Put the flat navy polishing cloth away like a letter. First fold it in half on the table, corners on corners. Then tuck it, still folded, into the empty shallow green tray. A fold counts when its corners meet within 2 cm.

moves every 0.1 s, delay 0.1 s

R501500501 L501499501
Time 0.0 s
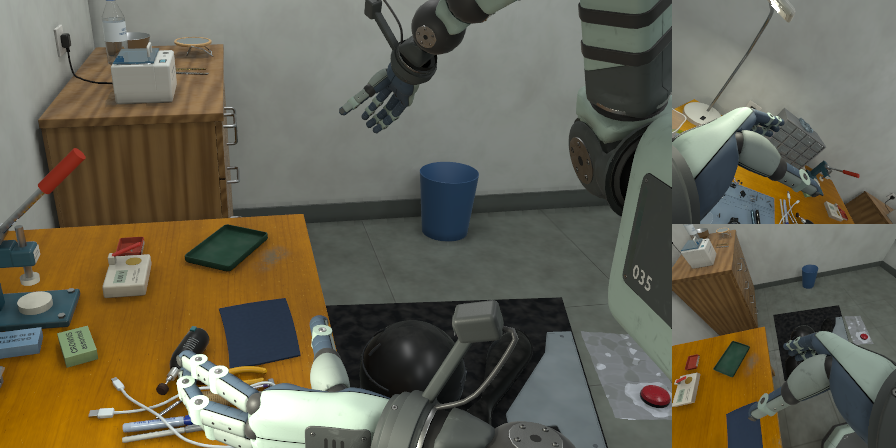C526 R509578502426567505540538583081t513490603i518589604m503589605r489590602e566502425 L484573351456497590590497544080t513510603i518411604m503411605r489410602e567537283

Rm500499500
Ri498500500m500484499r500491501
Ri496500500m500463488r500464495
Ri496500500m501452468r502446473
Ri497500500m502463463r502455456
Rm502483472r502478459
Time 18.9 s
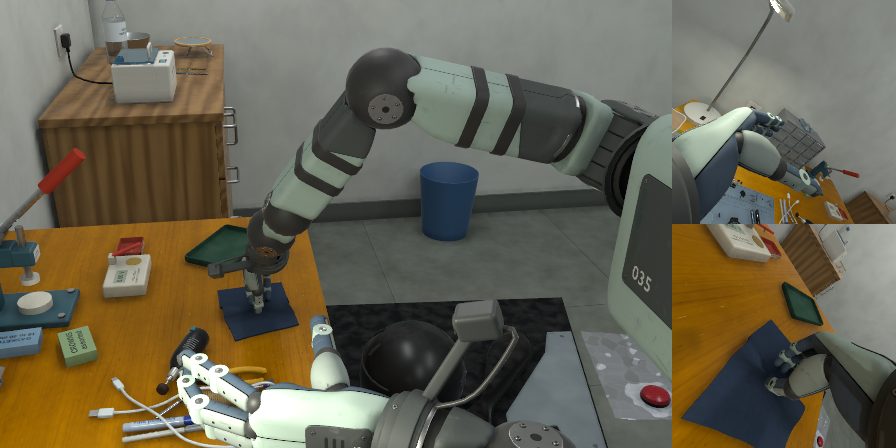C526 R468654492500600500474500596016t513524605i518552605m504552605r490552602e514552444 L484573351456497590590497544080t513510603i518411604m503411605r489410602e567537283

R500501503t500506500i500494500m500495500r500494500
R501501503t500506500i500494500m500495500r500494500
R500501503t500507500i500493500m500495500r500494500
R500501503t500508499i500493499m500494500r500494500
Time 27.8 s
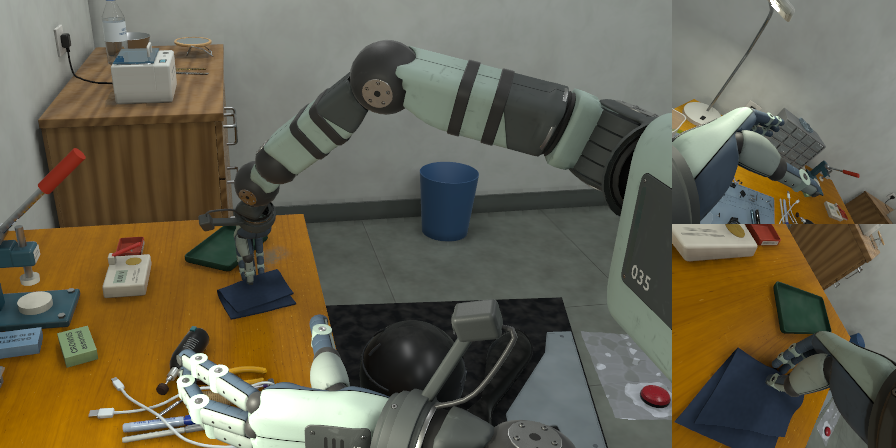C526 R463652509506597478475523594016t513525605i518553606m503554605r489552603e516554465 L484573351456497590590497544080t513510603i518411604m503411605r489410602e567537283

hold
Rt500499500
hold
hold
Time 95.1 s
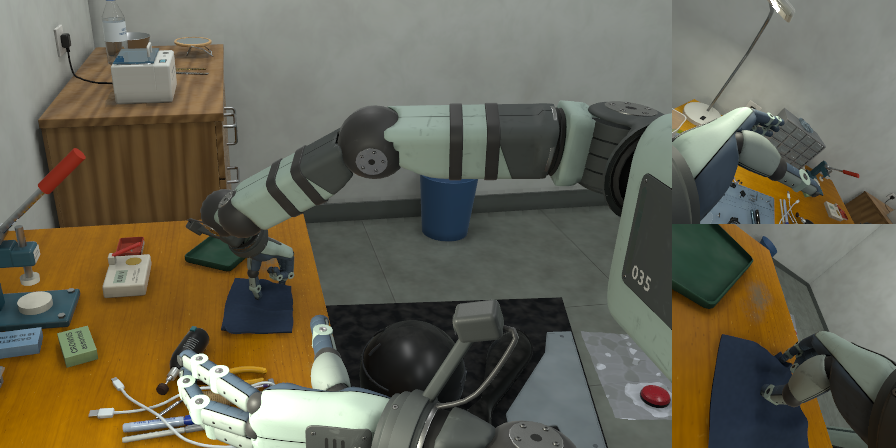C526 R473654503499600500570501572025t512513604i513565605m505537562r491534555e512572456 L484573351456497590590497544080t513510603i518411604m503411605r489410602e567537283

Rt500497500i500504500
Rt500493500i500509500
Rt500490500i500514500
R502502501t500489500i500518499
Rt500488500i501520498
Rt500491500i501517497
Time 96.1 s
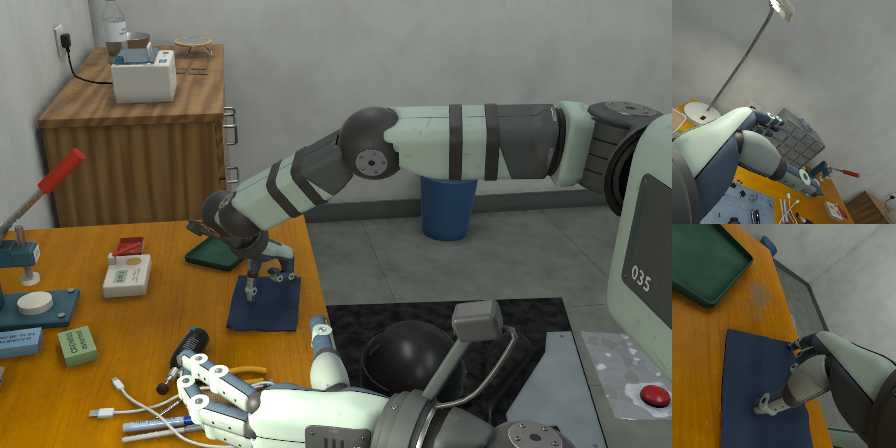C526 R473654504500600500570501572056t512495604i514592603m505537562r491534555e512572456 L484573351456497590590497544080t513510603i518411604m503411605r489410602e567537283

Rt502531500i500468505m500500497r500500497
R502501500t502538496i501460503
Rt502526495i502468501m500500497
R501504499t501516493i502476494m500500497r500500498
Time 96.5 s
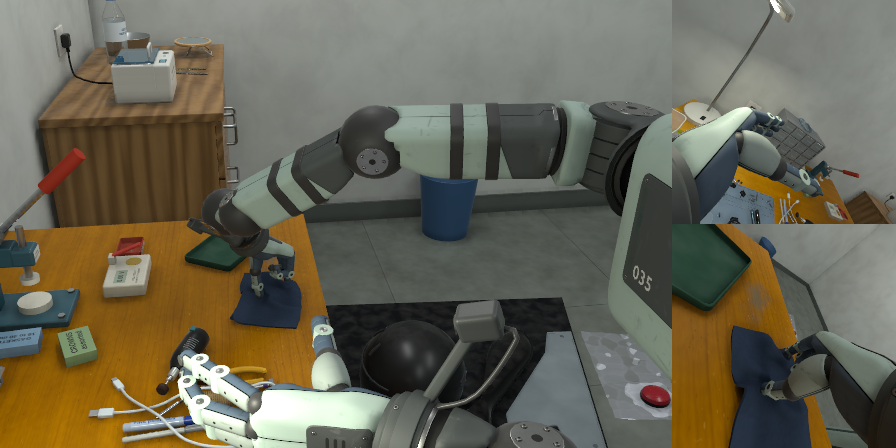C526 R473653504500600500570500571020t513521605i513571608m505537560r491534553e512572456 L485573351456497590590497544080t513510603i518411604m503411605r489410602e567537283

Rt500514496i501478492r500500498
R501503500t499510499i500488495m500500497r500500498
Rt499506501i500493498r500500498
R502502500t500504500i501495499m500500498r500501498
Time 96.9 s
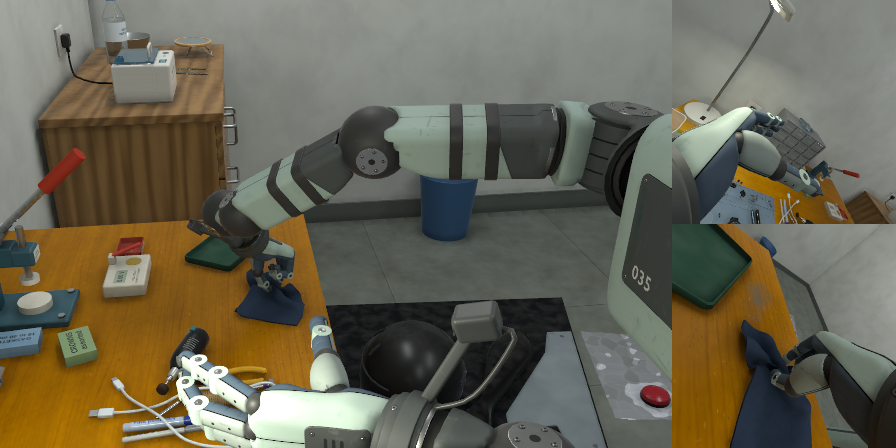C526 R473654504500600500570500572000t513534602i513552605m505537557r491534551e512572456 L484573351456497590590497544080t513510603i518411604m503411605r489410602e567537283

Rt500502500i501496499m500501499
Rt500502500i501497500
Rt500501500i500498500m500500502r500500501
Rt500501500i500499500m500499503r500500502
Rm500499504r500499503
hold
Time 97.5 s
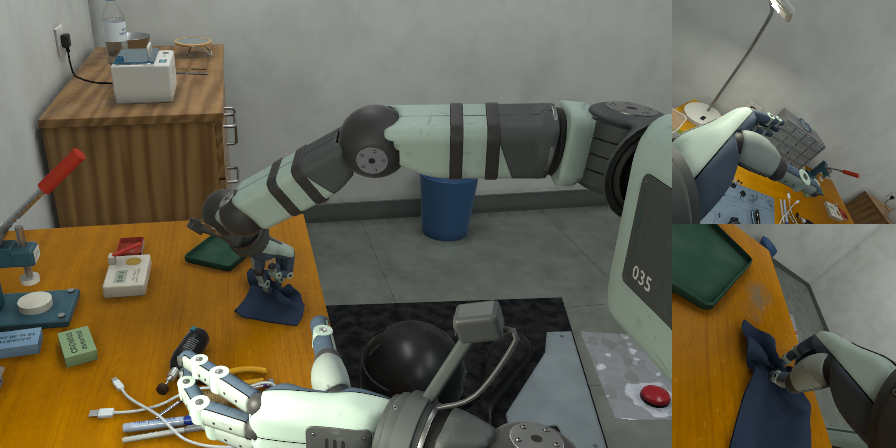C526 R473654504499600500570501572000t513533604i513553605m505537557r491535550e512572456 L485573351456497590590497544080t513510603i518411604m503411605r489410602e567537283

Rm500500502r500499502
Rt499497501i499502501m500500502
R502502500t499481503i499516502r500500502
R501501500t499463501i499531500m500500502r500500503
R501502499t500461498i499535498m500500502
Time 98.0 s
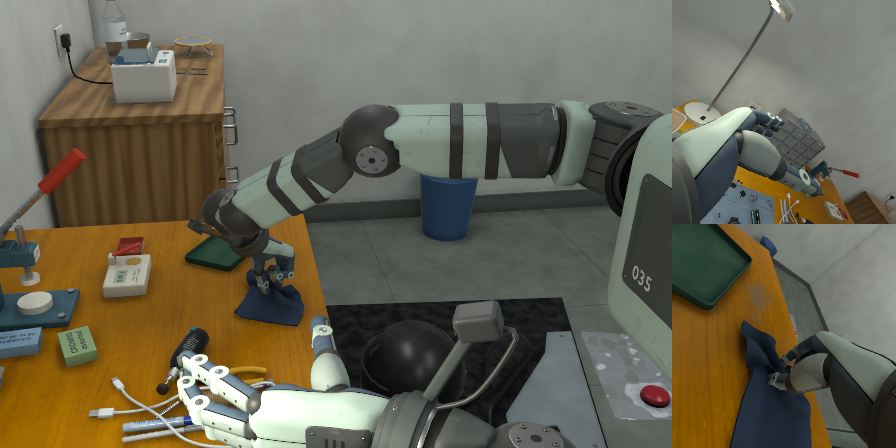C526 R473654504499600500570501572010t512524607i513557606m506536560r491534553e512572456 L484573351456497590590497544080t513510603i518411604m503411605r489410602e567537283

Rt501468494i501532494
R501503500t500485496i502521493m500500502
R500501500t500495499i502512495
R501500499i502508496
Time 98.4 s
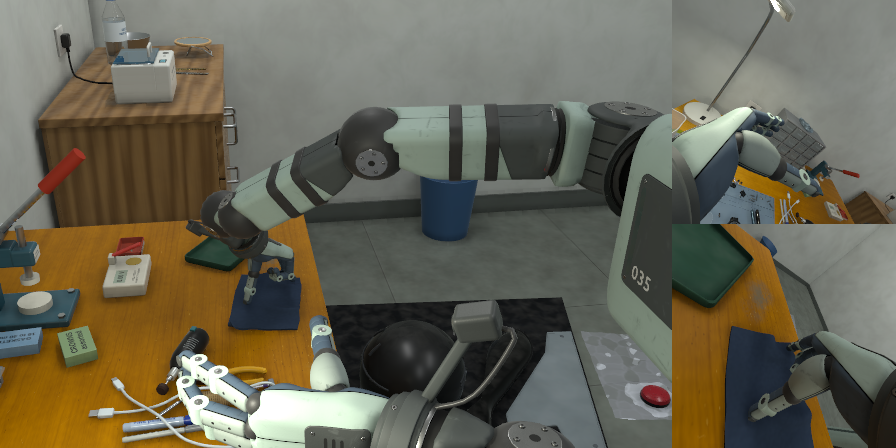C526 R473654503500600500570500572063t513489603i513592603m505536562r491534555e512572456 L484573351456497590590497544080t513510603i518411604m503411605r489410602e567537283

R501499498i501504498
R500499499i499496502
R500499499t500501500i499494502
R500500499i499495502
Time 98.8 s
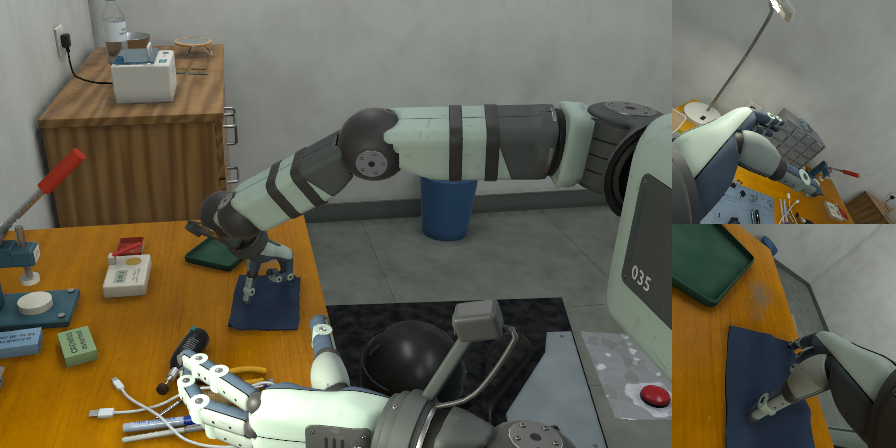C526 R473654503500600499570501572063t512489603i513593602m505536563r491534555e512572456 L484573351456497590590497544080t513510603i518411604m503411605r489410602e568537283

Ri499496501
R501500499i500497501
R501500499i500496501
R500500499i500497501
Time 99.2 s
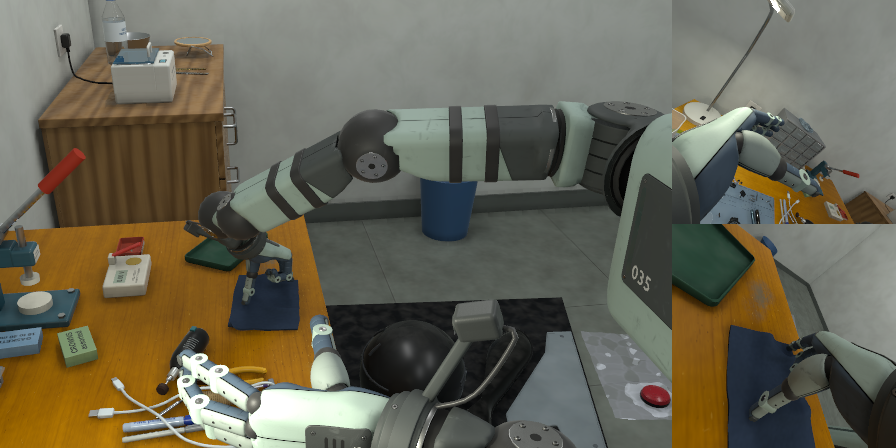C526 R472654503500600500570500572061t513490603i513590603m505536563r491534555e512573455 L484573351456497590590497544080t513510603i518411604m503411605r489410602e568537283

R500499499
R501497499i500497501
R501494500
R502490500i500500501
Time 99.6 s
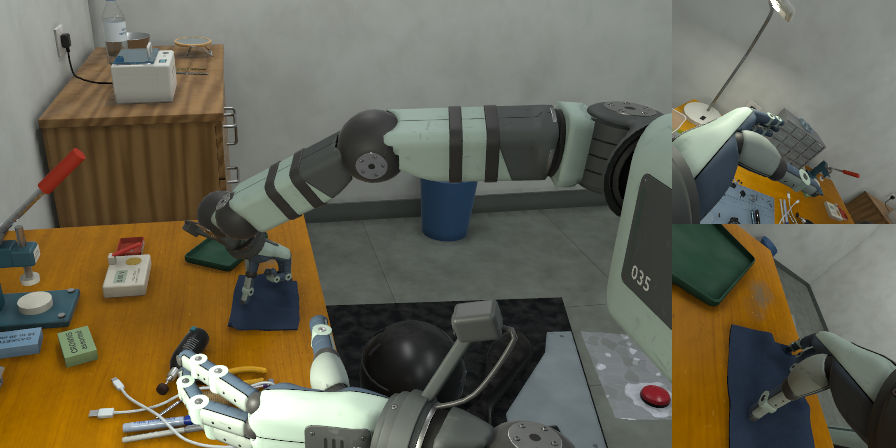C526 R472654502500600500570501572059t513490603i513587604m505536563r491534555e512573455 L484573351456497590590497544080t513510603i518411604m503411605r489410602e567537283

R502488500i500502500
R502487500500497500500
R505487500500494500500
R506486498500491500500
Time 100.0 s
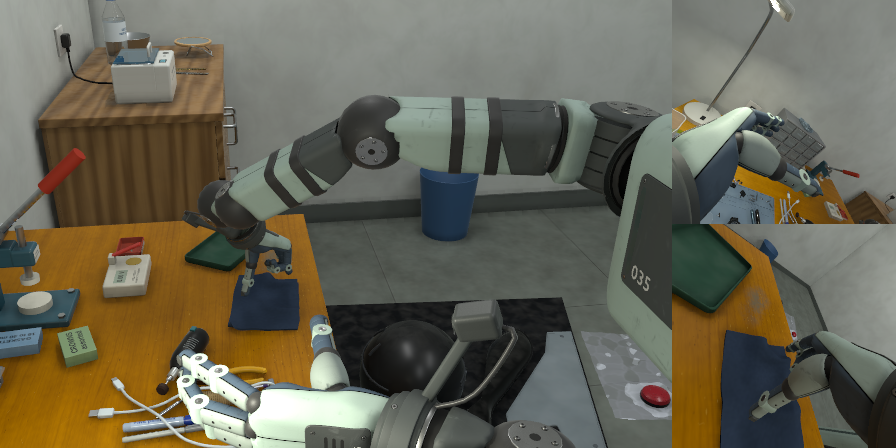C526 R472649502500600499567501574060t513490603i512589604m505536563r491534555e512568455 L484573351456497590590497544080t513510603i518411604m503411605r489410602e568537283

R507486498501489500500
R507486499501489500500
R506488499500490500500
R505491499500493500500
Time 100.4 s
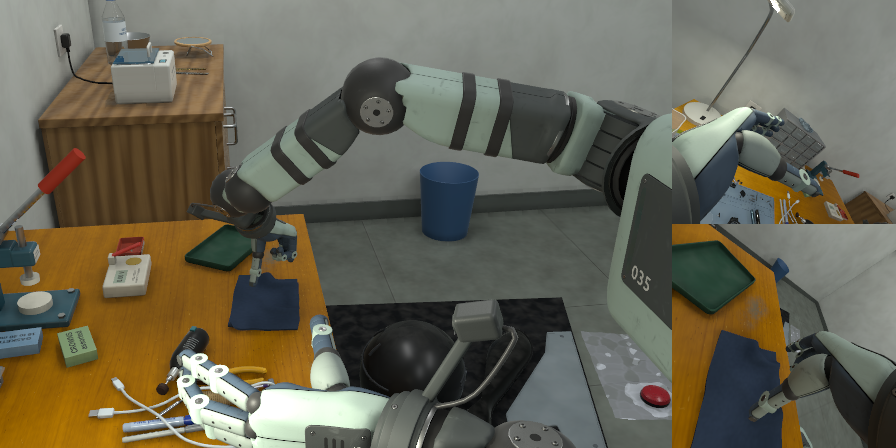C526 R475643502500600500555500583060t513490603i512589604m505536563r491534555e513556453 L484573351456497590590497544080t513510603i518411604m503411605r489410602e567537283

R503495500500496500500
hold
R501499500
hold
hold
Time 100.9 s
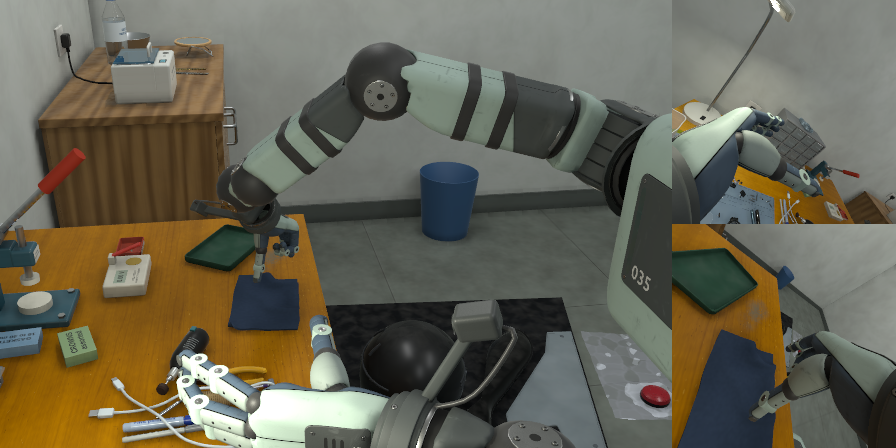C526 R475642501500600500551500586060t513490603i512589604m505536563r491534555e514552453 L484573351456497590590497544080t513510603i518411604m503411605r489410602e567537283

Ri501500500
Ri502500500m499501509
Ri505501500m498511528
Ri506501500m499537540
Rm500549533
Ri503500500m501540515
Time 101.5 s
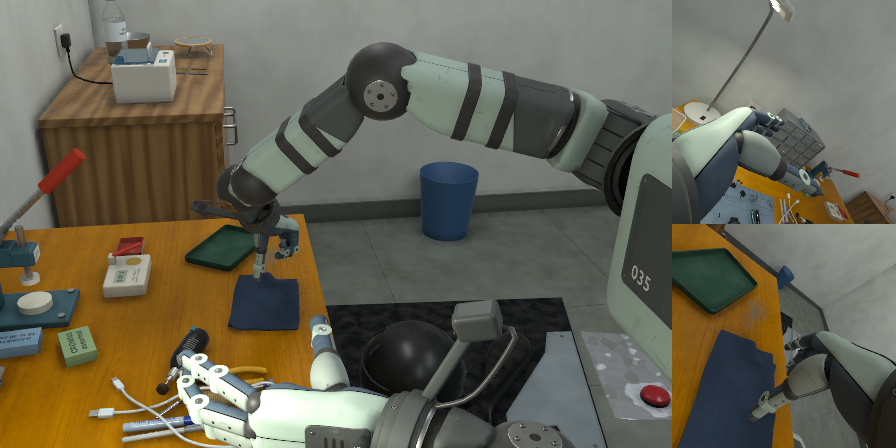C526 R475642501500600500551500586065t513490603i517589604m504545590r491534555e514552453 L484573351456497590590497544080t513510603i518411604m503411605r489410602e567537283

Rm502524502
Rm501510499
hold
Rm500502500
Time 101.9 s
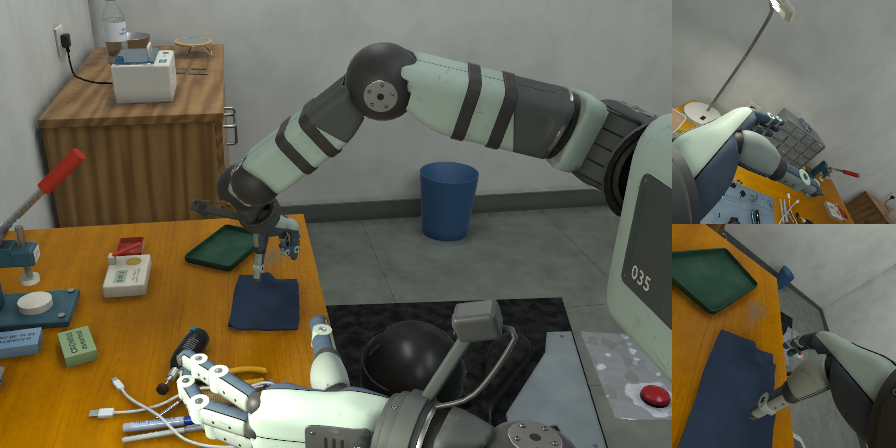C526 R475642501500600500551500586081t513491604i520589604m505587605r491534555e514552453 L484573351456497590590497544080t513510603i518411604m503411605r489410602e567537283

Rt500499500
hold
hold
hold
hold
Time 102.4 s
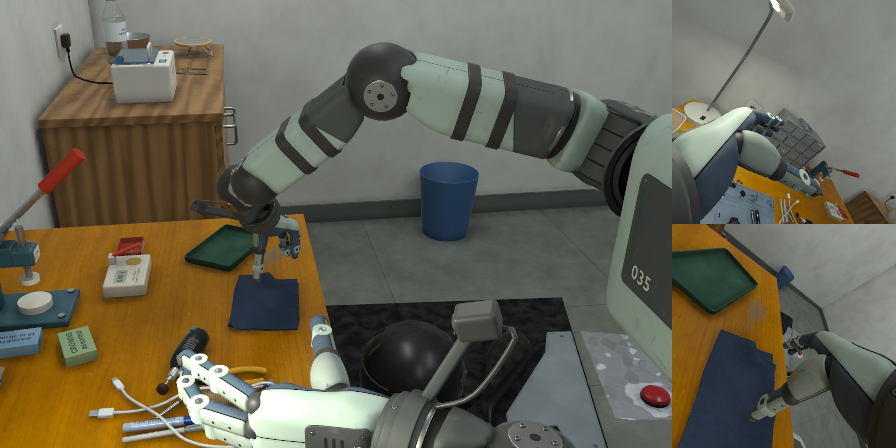C526 R475642501500600500551500586081t513489603i520589604m505590605r491534555e514552453 L484573351456497590590497544080t513510603i518411604m503411605r489410602e567537283

R501500500500498500500t500503501i500492501m500496500
R500501499500496500500t500507501i500489501m500493500
R499503499500494500500t500510501i500487501m500490500
R499504498500492500500t500511500i500489500m500489500
R499504498500491500500t500511500i500489500m500488500
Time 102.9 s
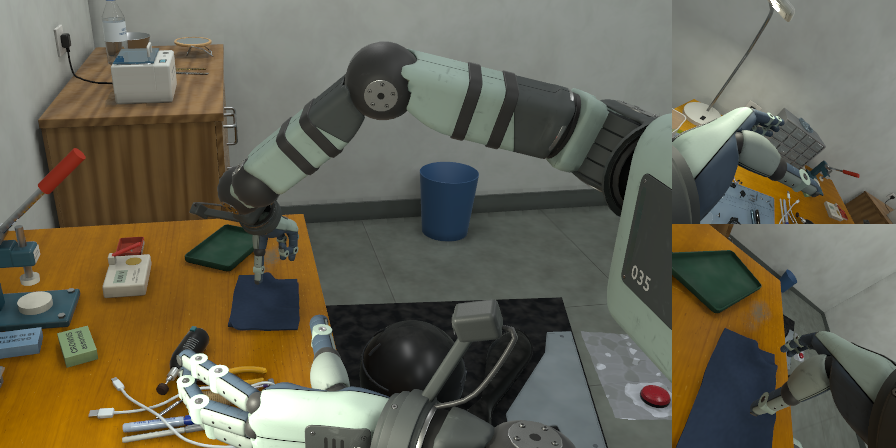C526 R475642501500600500546500589073t513496605i520579605m505583605r491534555e514551453 L484573351456497590590497544080t513510603i518411604m503411605r489410602e567537283

R499503498500491500500t500511500i500495500m500488500e500499493
R499503498500492500500t500506500i500495500m500493500
R499503498501492500500t500505500i500496500m500495500
R499504499500491500500t500504500m500496500
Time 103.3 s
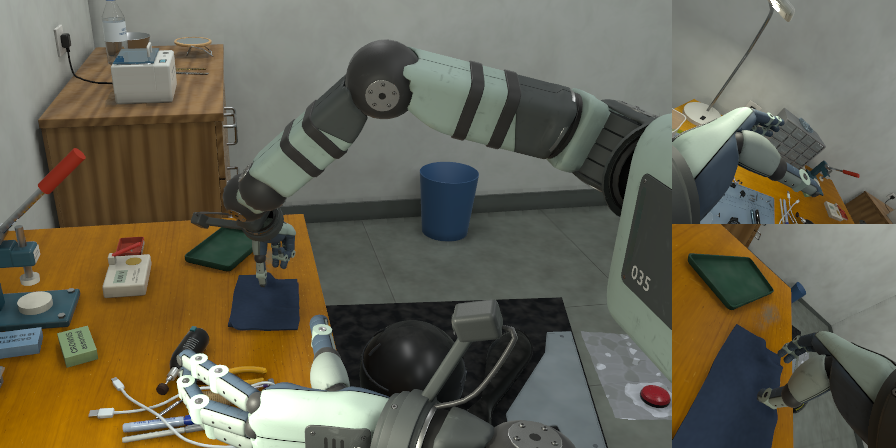C526 R474644500500600500534500594049t513508604i520569605m505570605r491534555e515551451 L484573351456497590590497544080t513510603i518411604m503411605r489410602e567537283

R499504499500491500500t500501500i500499500m500499500
R499503499500492500500t500504500i500499500m500498500r500500499
R499503498500492500500t500501500r501500500
R499504498500492501500m500499500
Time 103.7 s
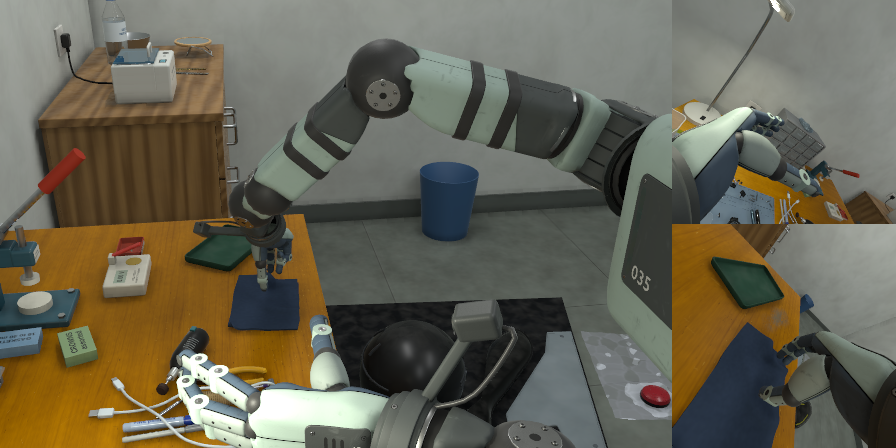C526 R473646500500600500522500598043t513511604i520566605m505567605r491534555e515550450 L484573351456497590590497544080t513510603i518411604m503411605r489410602e567537283

R499504499500491501500t500503500i500498500m500498500r500500499
R499504499500491500500t500501500i501500500m501500500r500500501
R499504499500491500500i500501500m501500500
R499504498500492500500i500501500m500501500r500500501
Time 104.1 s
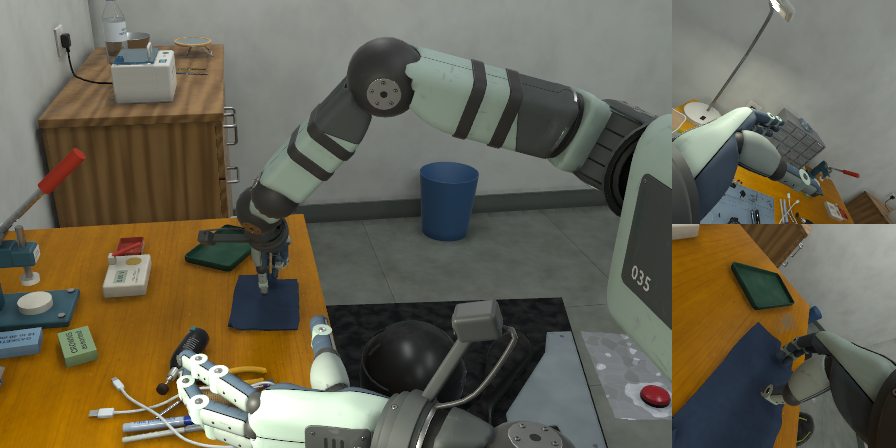C526 R472648499500600500509500600039t513513604i520565605m505565605r492534555e515550449 L484573351456497590590497544080t513510603i518411604m503411605r489410602e567537283

R499503498500492500500
R499503499500493500500
R499504499500494500500
R500505499500496500500
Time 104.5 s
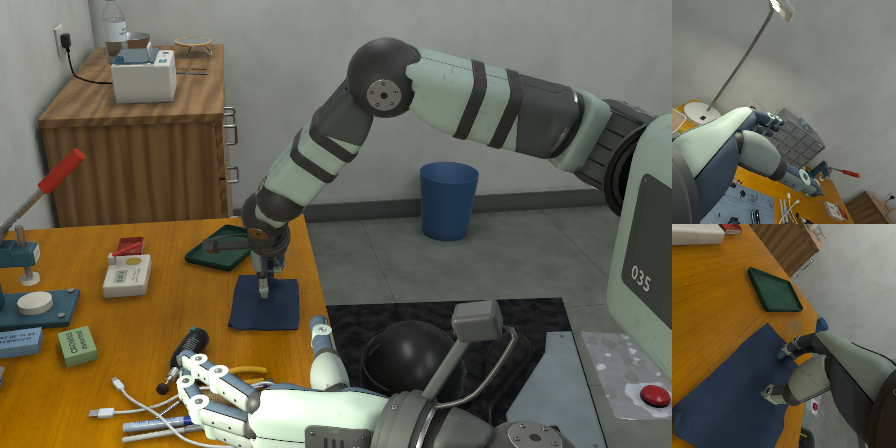C526 R471650498500600500497500600040t513513604i520566605m505566605r492534556e515550449 L484573351456497590590497544080t513510603i518411604m503411605r489410602e567537283

R501505500
R501505501
R501504501
R501504500
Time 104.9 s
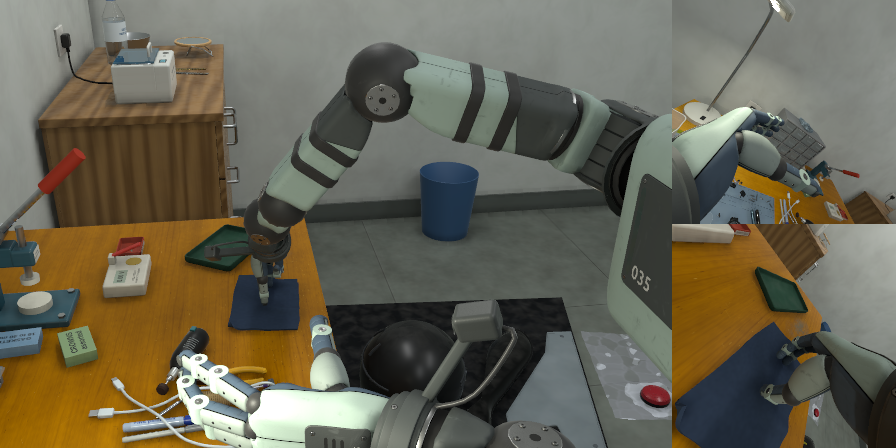C526 R471652498500600500494500600040t513513604i520566605m505566605r492534556e514551449 L484573351456497590590497544080t513510603i518411604m503411605r489410602e567537283

R501504500
R501503500
hold
R501500500
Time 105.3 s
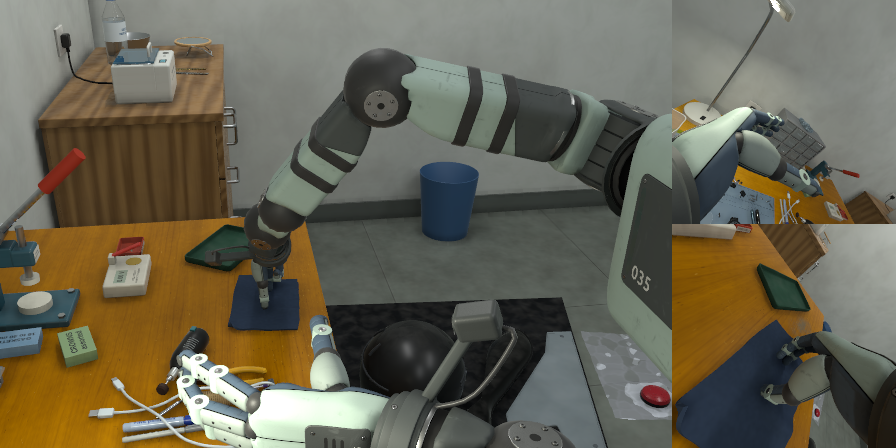C526 R471654498500600500494500600040t513513604i520566605m505566605r492534556e514553449 L484573351456497590590497544080t513510603i518411604m503411605r489410602e567537283

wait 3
R501500501t500503500i500497500m500497500
R501500503t500505500i500495500m500495500
R500500504
R500500503t500505500i500495500m500495500
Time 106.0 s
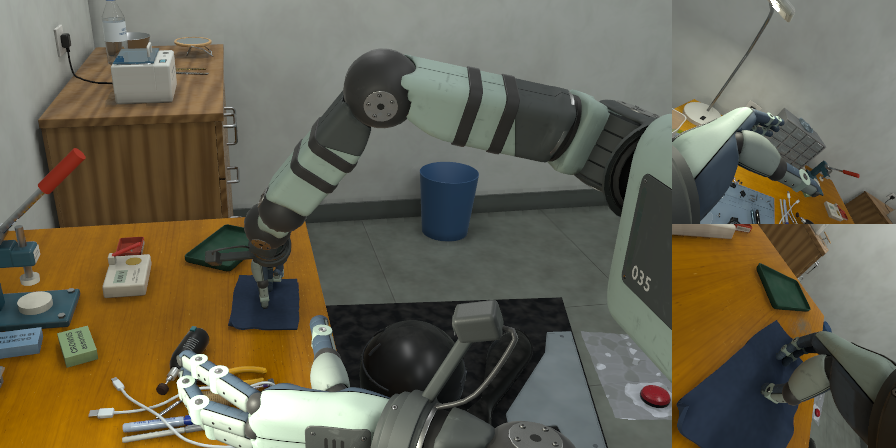C526 R471654499500600500494500600035t513515604i520563605m505563605r492534556e514553450 L484573351456497590590497544080t513510603i518411604m503411605r489410602e567537283

R501500503t500504500i500495500m500495500
R501500503t500504500i500495500m500495500
R501500503t500504500i500495500m500495500
R501500503t500505500i500495500m500495500
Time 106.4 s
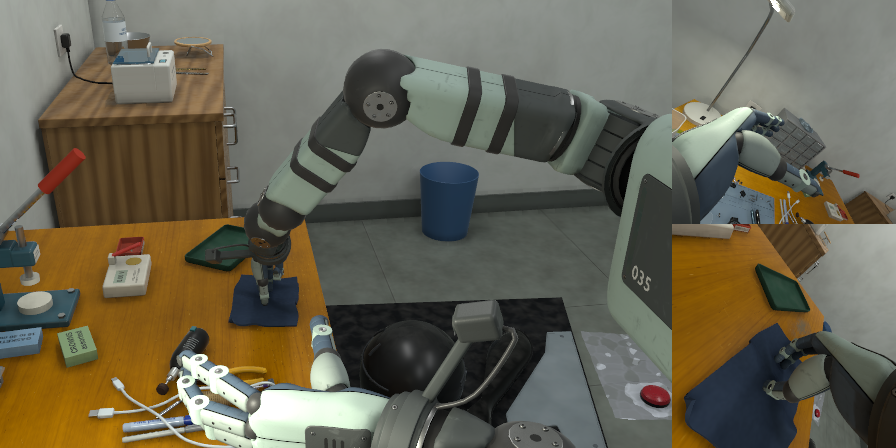C526 R471654500500600500494500600025t513519605i520557605m505557605r492534556e514553450 L484573351456497590590497544080t513510603i518411604m503411605r489410602e567537283

R501500503t500505500i500495500m500495500
R500501503t500505500i500495500m500495500
R500501503t500505500i500495500m500495500
R501501503t500506500i500495500m500495500
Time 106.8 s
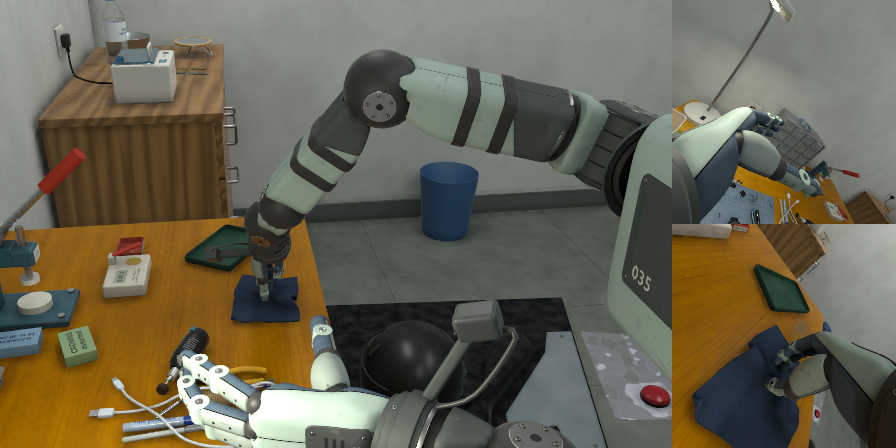C526 R471654501500600500494500600016t512523605i520551605m505551605r492534556e514553451 L484573351456497590590497544080t513510603i518411604m503411605r489410602e567537283

R501501504t500506500i500494500m500495500
R501501504t500506500i500494500m500495500
R501501503t500507500i500494500m500495500
R501501503t500508499i500494499m500495500
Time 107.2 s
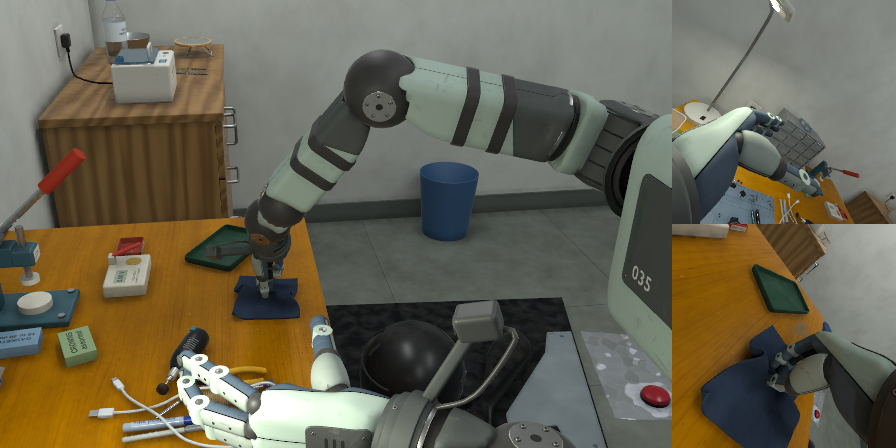C526 R471654502500600500494500600006t512527605i520546606m505546606r492534556e514554452 L484573351456497590590497544080t513510603i518411604m503411605r489410602e567537283

Rt500504499i500493498m500494499
R501502502i499494498m500493499
Rt500509498i498497499m500497498
Rt500512497i498497499m499498498r500500498
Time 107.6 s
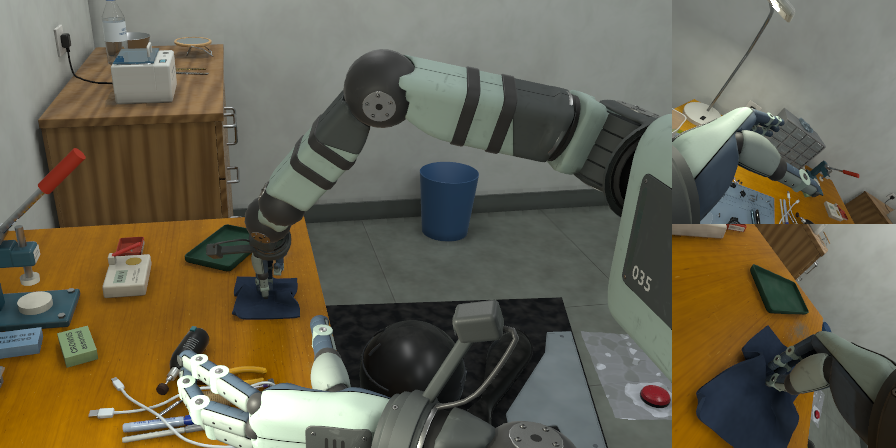C526 R471654503500600500494500600004t513526606i521542605m506542606r492534556e514554452 L484573351456497590590497544080t513510603i518411604m503411605r489410602e567537283

hold
Rr500500497
hold
hold
R501498500r500501499
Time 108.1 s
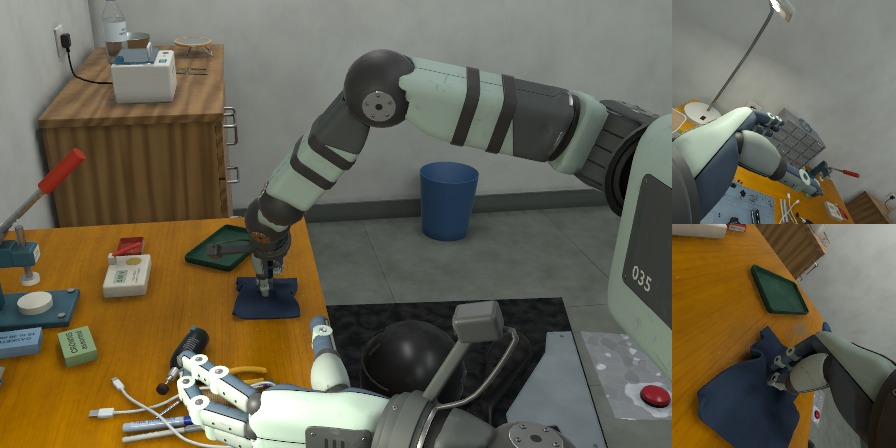C526 R471654503500600500494500600003t512528606i521542606m505545606r492534553e514554452 L484573351456497590590497544080t513510603i518411604m503411605r489410602e567537283

R501494500
R501488500
R501484499
R501482498
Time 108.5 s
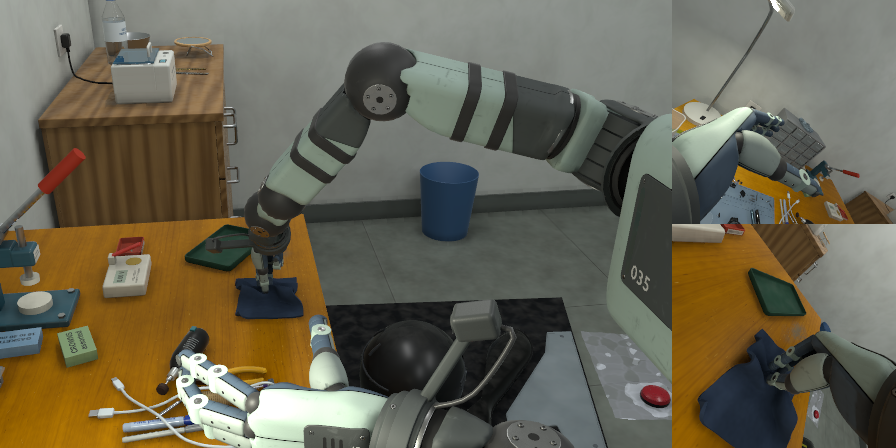C526 R471651503500600500494500600003t512528606i521542606m505545606r492535552e514552452 L484573351456497590590497544080t513510603i518411604m503411605r489410602e567537283

R501483499
R501486500
R501490500
hold
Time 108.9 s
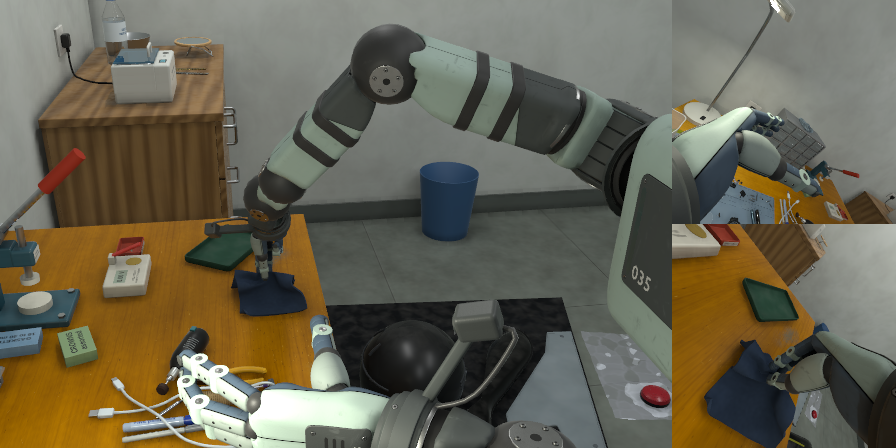C526 R471645503500600500494500600003t512528606i521542606m505545606r492535552e516546451 L484573351456497590590497544080t513510603i518411604m503411605r489410602e568537283

R501498500
hold
hold
hold
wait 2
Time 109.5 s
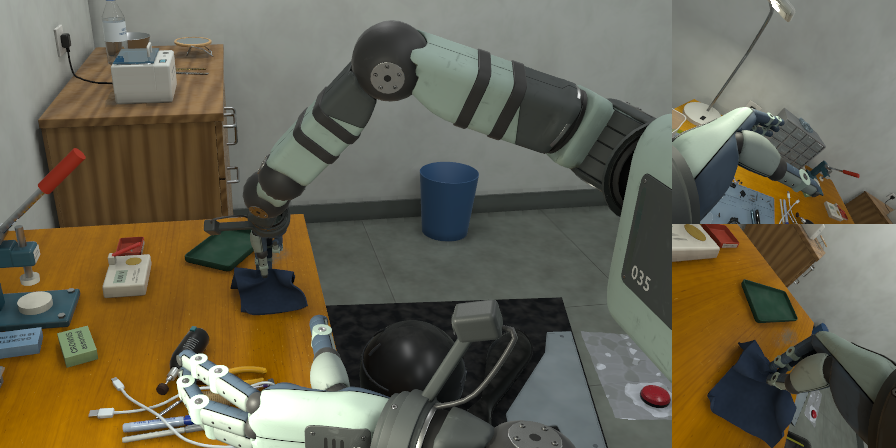C526 R471644503500600500494500600002t512528606i521542606m505545606r492535552e516545451 L484573351456497590590497544080t513510603i518411604m503411605r489410602e567537283

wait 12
R501502498
R501505497
R501509496
R501511496
